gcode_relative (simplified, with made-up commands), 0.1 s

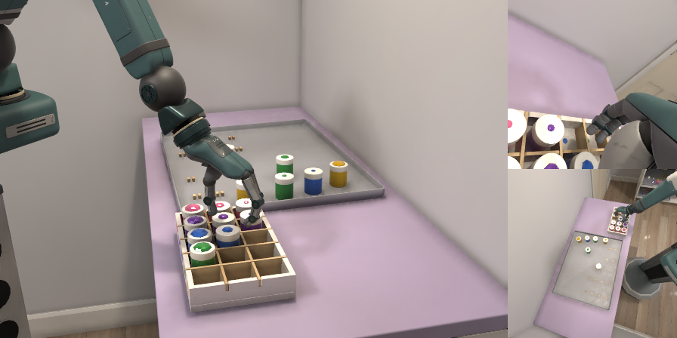R 110 -534 88, 0 0 -100, 7 -100 0, 59, tips 15 8 124, 21 83 125, 4 82 125. Base. Camera -596 -1022 504, 79 49 -37, 52 -85 -2

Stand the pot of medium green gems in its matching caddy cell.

G91 G1 X23.5 Y5.6 Z0.8 A-0.1 B0.0 C2.7 S62.0
